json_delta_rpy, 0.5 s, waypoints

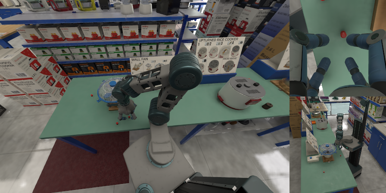R 350 71 946, 4 -3 -100, 34 -94 4, 51, tips 0 -35 157, 35 0 158, 0 35 158, -35 0 157. Base. Head -28 51. Camera 8 127 1550, 56 -30 -78, -47 -88 0

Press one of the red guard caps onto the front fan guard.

{"arm": {"position": {"x": -1.0, "y": 0.0, "z": -16.7}, "rotation": {"roll": 0.7, "pitch": -0.3, "yaw": 0.1}, "index": {"index_x": -0.1, "index_y": 0.0, "index_z": 0.0}, "middle": {"middle_x": 0.0, "middle_y": -0.1, "middle_z": 0.1}, "ring": {"ring_x": -0.3, "ring_y": 0.0, "ring_z": 0.1}}, "base": {"forward": 0.2, "left": 0.0, "turn_left": 0.0}, "head": {"pan": 0.1, "tilt": 0.0}}
